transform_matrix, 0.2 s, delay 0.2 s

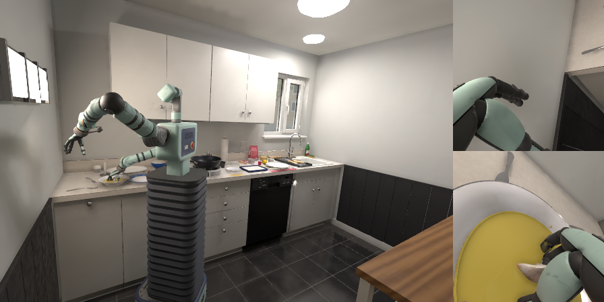R 561 -103 -5, -2 0 -100, 96 27 -2, 18, tips 13 18 90, 14 60 92, 6 37 57. L 396 363 332, 0 0 -100, -100 0 0, 81, tips 13 10 103, 18 -89 104, 3 -89 105. Base. Camera -617 1299 576, 20 -97 -17, -98 -21 5
right matrix: -0.274 0.962 -0.016 0.561 0.962 0.274 0.001 -0.103 0.005 -0.016 -1.000 -0.005; gripper: 0.018; thumb: 0.013 0.018 0.090; index: 0.014 0.060 0.092; middle: 0.006 0.037 0.057
left matrix: 0.002 -1.000 -0.001 0.396 -1.000 -0.002 0.000 0.363 0.000 0.001 -1.000 0.332; gripper: 0.081; thumb: 0.013 0.010 0.103; index: 0.018 -0.089 0.104; middle: 0.003 -0.089 0.105
base: 0.000 0.000 0.000

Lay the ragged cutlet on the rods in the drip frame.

right matrix: -0.274 0.961 -0.027 0.565 0.962 0.274 -0.008 -0.103 -0.001 -0.028 -1.000 -0.009; gripper: 0.033; thumb: 0.013 0.005 0.089; index: 0.013 0.067 0.092; middle: 0.005 0.037 0.067
left matrix: 0.002 -1.000 -0.002 0.397 -1.000 -0.002 0.002 0.362 -0.002 0.002 -1.000 0.332
